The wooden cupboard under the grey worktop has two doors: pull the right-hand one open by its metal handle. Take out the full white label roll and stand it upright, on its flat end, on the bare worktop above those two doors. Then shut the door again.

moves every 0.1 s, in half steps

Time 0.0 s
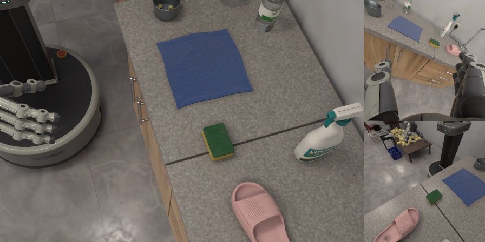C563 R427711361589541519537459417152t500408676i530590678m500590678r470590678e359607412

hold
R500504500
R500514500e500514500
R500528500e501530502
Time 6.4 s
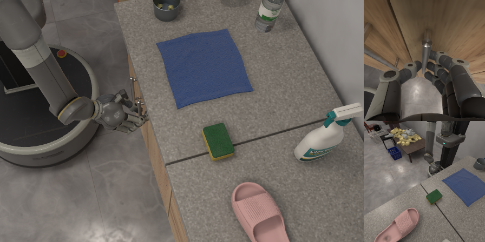C563 R479801404569567528538500408009t500482676i530513678m500514678r470512678e404663407

Ri500496500r500496500
R499500498i500496500r500496500
R489500494500498500500t500502500i500501500m500498500r500499500
R476500484500496500500t500510496i500497498m500494498r500496498
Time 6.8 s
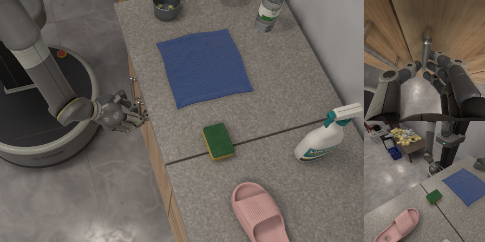C563 R477801403568567529539500408010t500481676i530509678m500515679r470508678e403663407

R461500473500494500500t500519492i500493496m500489496r500492496
R449500464500492500500t500524488i500488495m500486494r500489494
R438500454500492500500t500516493i500489496m500491497r500493497
R436500444500490500500t500515493i500491497m500489496r500494498
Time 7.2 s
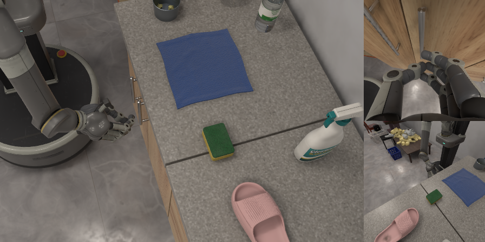C563 R467801396567567532543500410000t500494671i530501674m500511677r470498673e398663402

R439500434500488500500e476514473
R442500426500488500500t500493505i500508505m500498501r500509505
R448502424502490499500t500495505i500509505m500496501
R453500420502490499500t500496504
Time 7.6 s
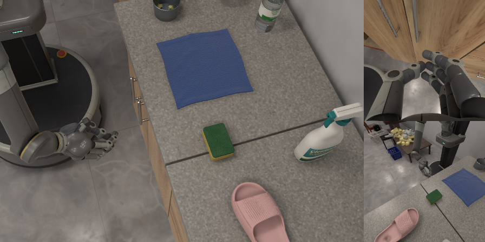C563 R453801378564567538552500414000t500490675i530505677m500511679r470504677e392667395

R462500416501488502500t500498501i500502501m500498499r500503501
R469500413500488500500t500509496i500495498m500493497r500496498
R475502411500490500500t500505498i500497499m500496498r500497499
R481502411500490500500t500506498i500497499m500495498r500497499
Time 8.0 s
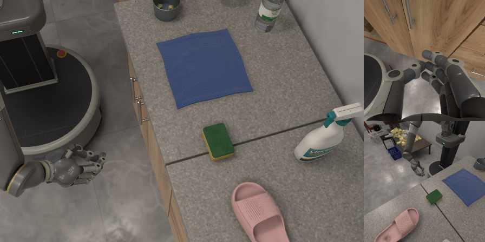C563 R446801358560567544559500419000t500492674i530503676m500511679r470503676e388676388

R491500413500490500500t500499500i500502501m500497499r500502501e500558472
R497500417500492500500m500497499
R503500426500492500500m500498499
R506500435499494498500m500497499
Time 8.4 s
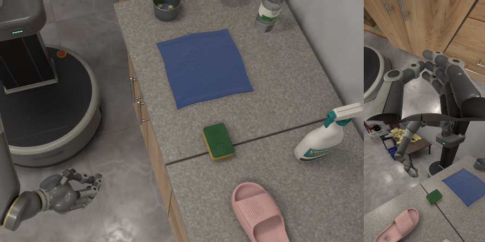C563 R445801341556567549565501424000t500490675i530504677m500511679r470505677e387690381

R508500445497494499500t500501500
R509500453
R509500464500498500500
R507500474500498500500
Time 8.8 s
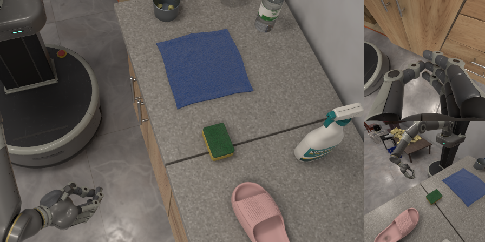C563 R447801331555567550567501426000t500490675i530505677m500511679r470505677e386702378

R505500485499498498500
hold
hold
hold
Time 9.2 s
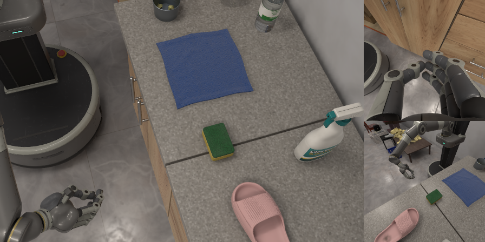C563 R447801330555567551568500427000t500490675i530505677m500511679r470505677e386705377

R506496530500506500500t500499500i500503500m500499499r500502500
R514494561500510500500t500490501i500512501m500508500r500512501
R518488583498512501500t500482501i500521501m500514500r500517501
R519490591501512502500t500479500i500518500m500517499r500517500e522406543
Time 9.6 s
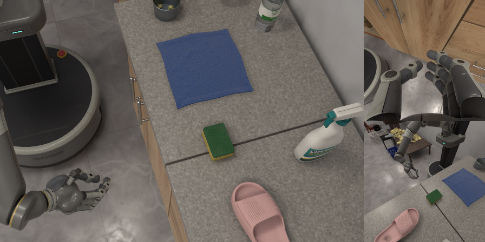C563 R450800341558567547563500422009t500484676i530514678m500516679r470513678e388690382

R522488597501514502500t500484500i500517500m500514499r500517500e523414547
R522488603500514500500t500490500e515418548
R521488606500514500500
R523488605501514502500i500502500
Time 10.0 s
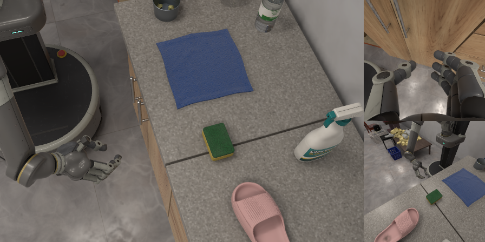C563 R455798364563567539553499415038t500468676i530530678m500530678r470529678e392672392

R525488606501514502500
R523488605500514500500
R521488595502514499500
R518490583502512499500e511464539
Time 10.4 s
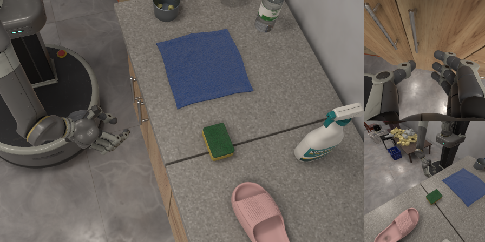C563 R462795388568567531542500409039t500467676i530530678m500530678r470530678e392660402

R513492566500508500500e511474532
R510496548500506500500
R506498526
hold
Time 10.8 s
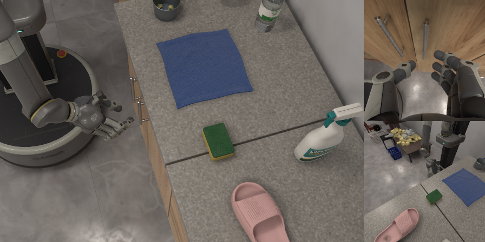C563 R464794397569567528538500408040t500467676i530530678m500530678r470530678e394656407

hold
hold
R518510508t500505500i500495500m500496500r500495500
R535522516
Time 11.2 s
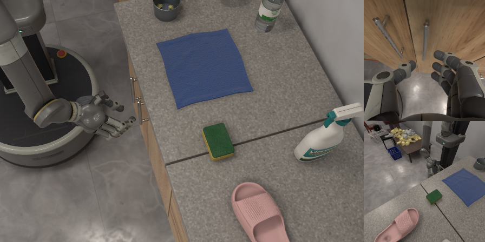C563 R466795399569567529539500408037t500469676i530529678m500529678r470529678e395657407

R540524519t500505500i500495500
R538520515t500505500i500495500m500496500r500495500
R536514516t500505500i500495500m500496500r500495500
R534514514t500505500i500495500r500495500
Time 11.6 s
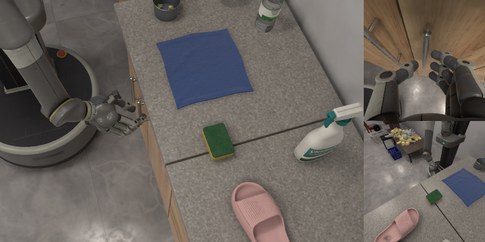C563 R474799402569567529539500408028t500474676i530523678m500525678r470523678e401661406

R529510512t500505500i500495500m500496500r500495500
R524508512t500505500i500495500m500496500r500495500
R516504507t500505500i500495500r500495500
Rt500505500i500495500m500496500r500495500
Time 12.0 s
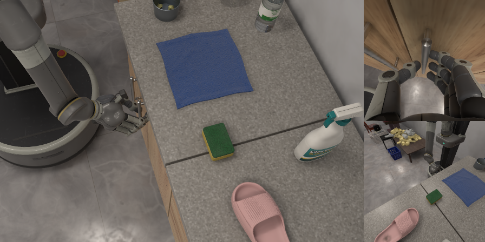C563 R479801403569567528538500408017t500480676i530517678m500520678r470517678e404663407

Rt500505500i500496500m500496500r500495500
Rt500505500i500495500r500495500
Rt500500499i500495500m500496500r500495500
Rm500496500r500495500
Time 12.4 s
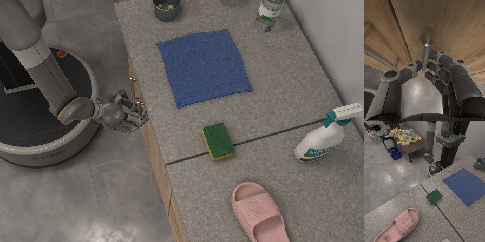C563 R479801404569567528538500408010t500482676i530513678m500516678r470512678e404663407

Rt500499499i500495500r500495500
Ri500495500m500496500r500496500
Ri500499500m500501500r500499500
Rt500509497i500498499m500496499r500496498
Rt500518492i500494497m500491496r500492496
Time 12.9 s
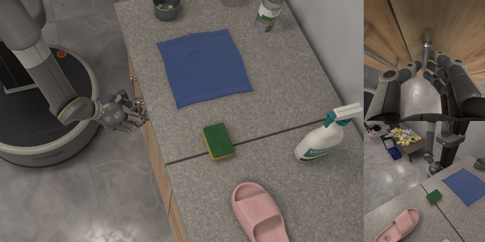C563 R479801404569567528538500408009t500482675i530509678m500514678r470507678e404663407

Rt500524488i500490495m500487494r500489494
Rt500522489i500490495r500488494
Rm500486495r500487494
Rt500521490i500497499
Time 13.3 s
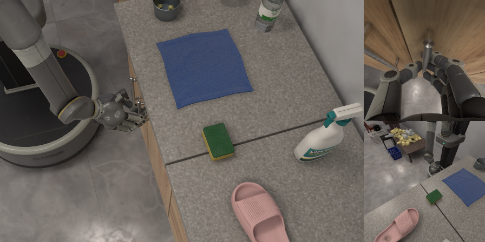C563 R479801404569567528539499408005t500485674i530499673m500514677r470508677e404663407

Rr500486494
hold
hold
R491498493503498501500
R476498484
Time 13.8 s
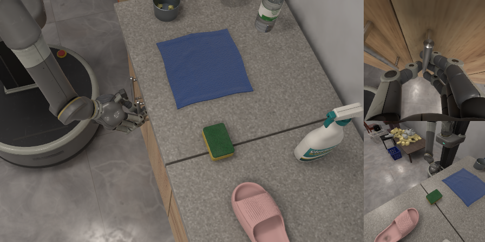C563 R479801404568567529539499408005t500485674i530498673m500514678r470508678e404663407

R461498473502496499500
R448498461502492499500
R438498447502492499500
R433498436503492501500
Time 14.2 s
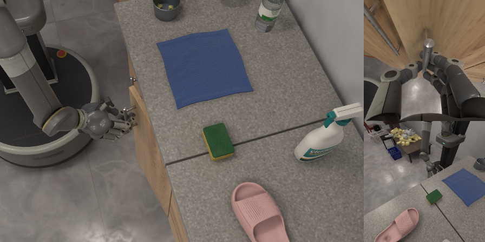C563 R466801395567567532544499410005t500485674i530498673m500514678r470508678e398663402

R437498428503490501500
R441500422502490499500e475518469
R447500416502490499500
R453500411501490502500
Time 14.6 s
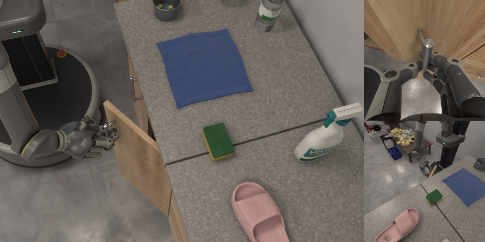C563 R455801381564567538551499414005t500485674i530498673m500513678r470508678e392667396

R462500410501490502500
R468500409503490501500
R475500406503490501500
R484500405501490502500
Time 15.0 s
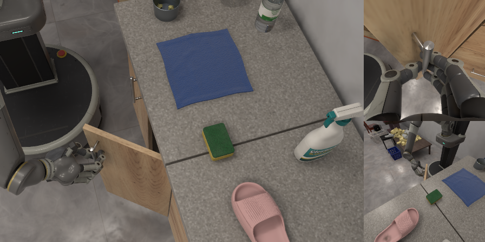C563 R447801362560567543558499419004t500486674i530498673m500513678r470509678e388675388

R489500409500492500500t500519491m500486493r500484492
R495500413502492499500e499566470
R501500422503492501500t500519491i500499500m500486493r500482492
R505500431503494501500
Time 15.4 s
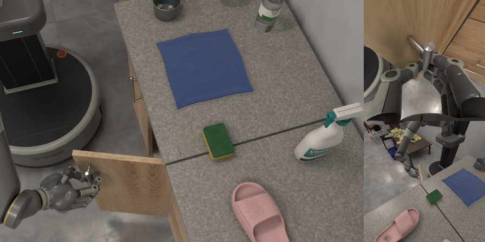C563 R446801341557567548565500424002t500487674i530498673m500512678r470509678e387689382

R506500444502496499500
R507500452500496500500
R506500461501496502500
R503500471
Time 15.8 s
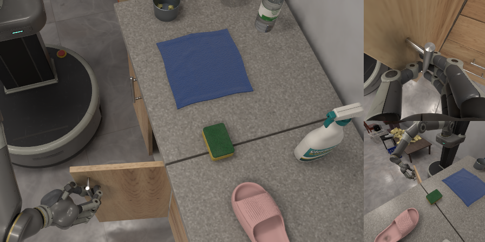C563 R447801331555567550568499427002t500487674i530497673m500512678r470510678e386702378

R500500485
Rt500518492m500486493r500480491
R497500499
hold
Rt500514494m500489495r500484493
Rt500505498m500496498r500494498
Rt500499500i500501500m500501500r500501500
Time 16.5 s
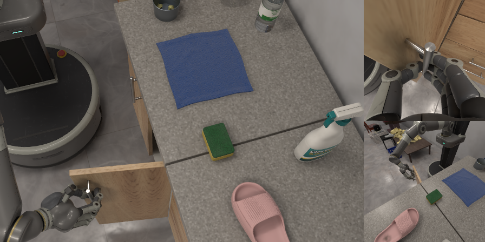C563 R448801330555567550568499426003t500487675i530497673m500513678r470510679e386704377

Rt500498500i500502500m500502500r500502500
Rt500497500i500504501m500503500r500503500
Rt500496500i500505501m500503500r500504500
R498500501t500487500i500518503m500510499r500512499
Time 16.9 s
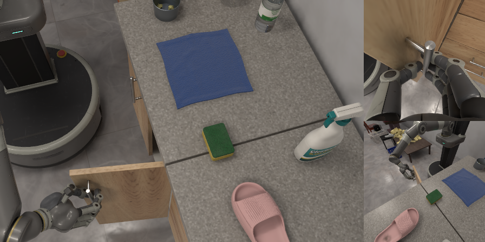C563 R447801330555567550567500426010t500483675i530501673m500517679r470514679e386705377

Ri500519503m500511499r500512499
Rt500487501i500519504m500507500
Rt500493501i500512503m500502500r500504500
R499500498t500497501
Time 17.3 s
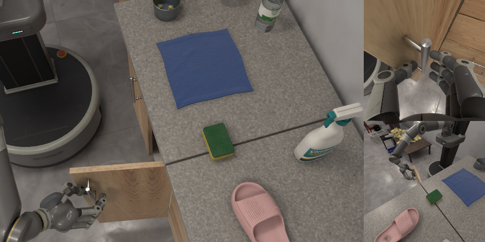C563 R447801330555567550567500426031t500471675i530520677m500525678r470524678e386705377

R488500487
R471500475t500502500i500502500
R447504470501502497500t500503500
R429514473503506497500
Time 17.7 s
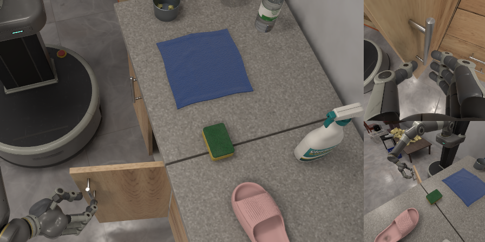C563 R438802325556566550567500425029t500472676i530524678m500525678r470524678e382708375

R416526495506510493500
R411536525507514491500
R421540549508516488500e451462496
R434540567508516488500e461464499
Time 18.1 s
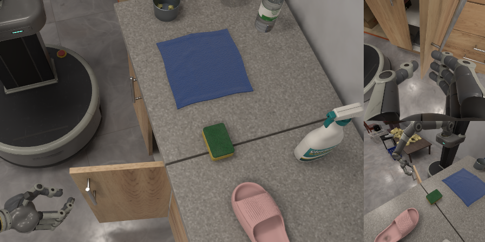C563 R421810332566559546558499418028t500473676i530524678m500525678r470524678e370704373

R453540581507514491500
R472538591507514491500
R498536596507514491500
R518532594507514491500
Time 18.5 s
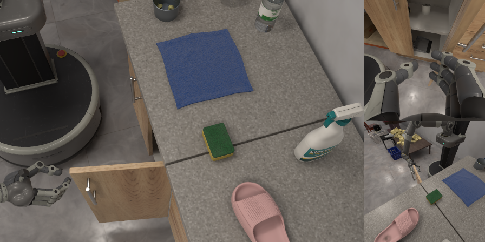C563 R416818349575552541549499413028t500473676i530524678m500525678r470524678e363698373

R539526588505512491500e505494502
R556524581503512492500e516500502
R575518569504514494500e522504502
R583514557504514494500e529506503
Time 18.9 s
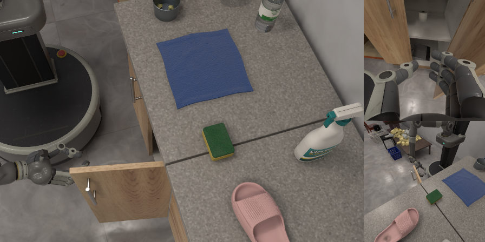C563 R432823368583544534538499407028t500473676i530524678m500525678r470524678e365698373

R591510545502512495500
R597508537502512495500
R598504530502514495500
R598502523502514495500
